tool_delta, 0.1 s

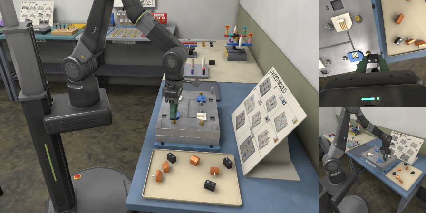R 47 544 915, -1 100 0, -26 -1 -97, 33. Base. Camera 687, -1 49 87, 100 2 0

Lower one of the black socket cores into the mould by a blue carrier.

R491454502501500489489 B500500500
